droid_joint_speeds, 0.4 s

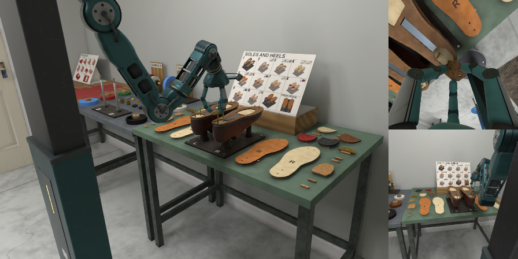R joints 16 19 120 21 -103 158, 473 -78 205, -1 -1 -100, -96 -29 1, 35, tips 0 -24 152, 23 13 152, -23 14 152. Torso joints 760. Base. Camera -344 -880 553, 61 71 -35, 74 -67 -6

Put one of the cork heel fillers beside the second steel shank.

[-0.11, 0.10, -0.28, -0.06, 0.17, 0.01, 0.86, 0.000, 0.000, 0.000, 0.000, 0.000, 0.000, 0.000, 0.000, 0.000, 0.000, 0.000, 0.000, 0.000]
